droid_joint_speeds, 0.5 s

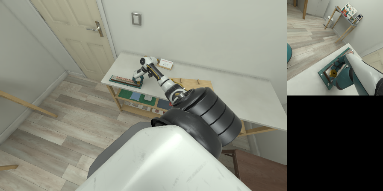R joints 18 34 77 64 -79 -62, 473 -387 44, 0 0 -100, 60 80 0, 20, tips 14 27 124, 24 63 125, 6 63 125, -10 43 56, -22 42 51. Torso joints 420. Base. Head -43 58. Camera 44 -52 708, 38 -35 -85, -68 -73 0

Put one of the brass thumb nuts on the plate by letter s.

[-0.39, -0.29, 0.51, -1.41, 0.43, 2.11, 0.94, 0.000, -0.003, 0.002, 0.000, 0.000, 0.000, 0.000, 0.000, 0.000, 0.000, 0.000, 0.000, 0.000, 0.000, 0.000, 0.000, 0.000, 0.000, 0.000, 0.00, 0.00]
